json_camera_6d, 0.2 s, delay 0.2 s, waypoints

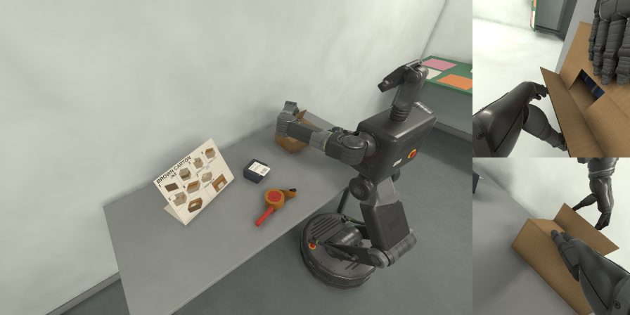R 489 -98 1576, -25 55 80, -73 -64 22, 30, tips 55 104 74, 27 143 97, 4 154 101, -18 145 97, -39 123 85. L 369 -294 1607, -28 23 93, -83 42 -36, 96, tips 15 12 123, 21 -105 124, 4 -107 125, -13 -106 121, -29 -105 102. Base. Camera 1876, -8 -74 -67
{"right": {"position": [0.489, -0.098, 1.576], "rotation": [-0.632, 0.533, -0.562, -0.735, -0.643, 0.216], "gripper": 0.030, "thumb": [0.055, 0.104, 0.074], "index": [0.027, 0.143, 0.097], "middle": [0.004, 0.154, 0.101], "ring": [-0.018, 0.145, 0.097], "little": [-0.039, 0.123, 0.085]}, "left": {"position": [0.369, -0.294, 1.607], "rotation": [0.474, 0.878, -0.071, -0.833, 0.421, -0.358], "gripper": 0.096, "thumb": [0.015, 0.012, 0.123], "index": [0.021, -0.105, 0.124], "middle": [0.004, -0.107, 0.125], "ring": [-0.013, -0.106, 0.121], "little": [-0.029, -0.105, 0.102]}, "base": [0.000, 0.000, 0.000]}

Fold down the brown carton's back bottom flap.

{"right": {"position": [0.490, -0.095, 1.579], "rotation": [-0.631, 0.535, -0.562, -0.738, -0.636, 0.224], "gripper": 0.028, "thumb": [0.054, 0.104, 0.074], "index": [0.026, 0.142, 0.099], "middle": [0.005, 0.152, 0.104], "ring": [-0.018, 0.141, 0.102], "little": [-0.039, 0.123, 0.085]}, "left": {"position": [0.378, -0.279, 1.602], "rotation": [0.481, 0.868, -0.128, -0.839, 0.412, -0.356], "gripper": 0.096, "thumb": [0.015, 0.012, 0.124], "index": [0.024, -0.103, 0.124], "middle": [0.004, -0.106, 0.125], "ring": [-0.013, -0.106, 0.121], "little": [-0.028, -0.104, 0.103]}, "base": [0.000, 0.001, 0.000]}
